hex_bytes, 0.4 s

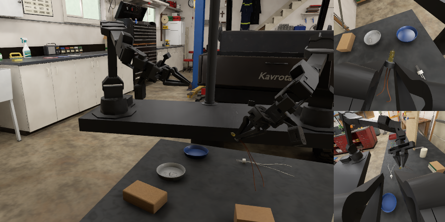R 59 136 747, 89 41 -17, -17 -3 -98, 21. L 215 276 661, -63 74 23, 65 35 67, 16. Camera 1201, 0 29 96, 100 0 0

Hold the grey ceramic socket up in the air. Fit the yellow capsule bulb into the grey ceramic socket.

800800800800800800B007B590C9B866059897DE86
